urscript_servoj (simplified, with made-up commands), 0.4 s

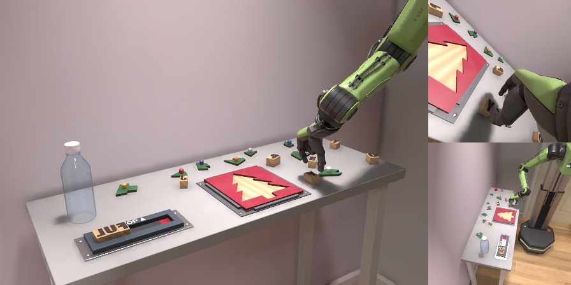R joints -31 38 113 -102 107, 184 -437 56, -21 -1 -98, -12 -99 4, 31, tips 15 15 124, 15 78 126, 6 43 74, -10 40 66. Torso joints 887. Base. Camera 975 310 491, -51 -80 -33, -84 55 -3
servoj([-0.5477, 0.6659, 1.9663, -1.7755, 1.8747])
rq_move(174)
set_thumb([0.015, 0.015, 0.124])
set_index([0.015, 0.078, 0.126])
set_middle([0.006, 0.043, 0.074])
set_ring([-0.010, 0.040, 0.066])
set_torso([0.887])
set_base([0.000, 0.000, 0.0000])

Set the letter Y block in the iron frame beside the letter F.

servoj([-0.5094, 0.6248, 1.8670, -1.6923, 1.8433])
set_thumb([0.015, 0.016, 0.124])
set_middle([0.006, 0.044, 0.074])
set_base([0.000, 0.000, 0.0004])
